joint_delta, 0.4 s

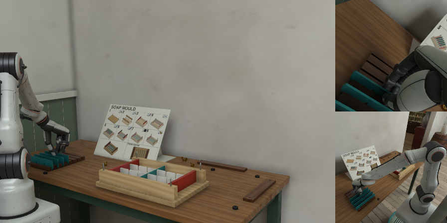R joints -43 5 121 -57 41 67, 507 308 51, 0 -1 -100, 100 -1 0, 0, tips 21 56 175, 33 75 178, 9 75 177, -14 57 89, -30 57 79. Torso joints 400. Base. Camera -674 -1200 558, 81 56 -16, 56 -83 -2

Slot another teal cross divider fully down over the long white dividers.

R500468470542553414500t504529488i497485494m499487493r500501495l500501496 B500500500
